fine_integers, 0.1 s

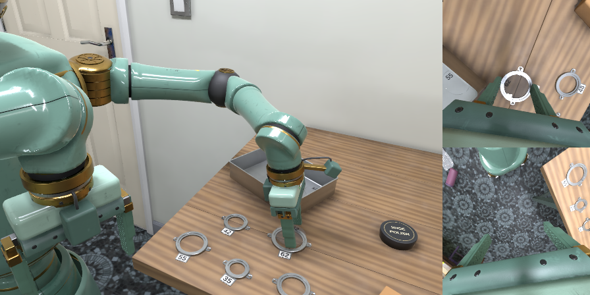R 502 -46 171, 0 0 -100, 15 99 0, 110. L 609 331 27, 20 6 -98, 31 -95 0, 61. Camera 828 -180 510, -55 69 -48, 78 62 0
50215,-4586,17110,-2408,-31278,7,11000,60864,33136,2716,-30579,-4909,-3168,6120

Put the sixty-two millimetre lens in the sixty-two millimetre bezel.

50219,-4593,17103,-2407,-31278,7,11000,60888,32860,1985,-30581,-4909,-3182,5854
